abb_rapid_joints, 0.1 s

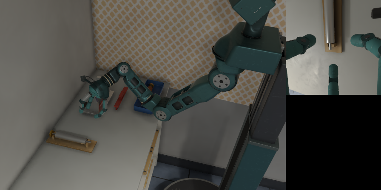R joints 7 33 99 57 -84 134, 619 91 164, 33 39 -86, -44 -74 -50, 64, tips 0 -40 152, 35 20 152, -35 20 153. Torso joints 613. Base. Camera 129 930 1025, 21 -75 -62, -95 -31 5
MoveAbsJ [6.7,32.9,98.6,56.6,-83.7,133.9], vmax, fine, tool0;
g_MoveTo 64.2;
Set_thumb [0.0,-40.4,152.3];
Set_index [34.9,20.1,152.4];
Set_middle [-35.1,20.3,152.7];
Set_torso [613.0];
Set_base [0.0,0.0,0.0];

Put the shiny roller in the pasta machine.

MoveAbsJ [-0.3,40.1,82.9,46.1,-77.8,142.6], vmax, fine, tool0;
g_MoveTo 64.3;
Set_thumb [0.0,-40.5,152.3];
Set_index [35.1,19.9,152.4];
Set_middle [-35.4,20.1,152.7];
Set_base [-0.2,0.0,0.0];
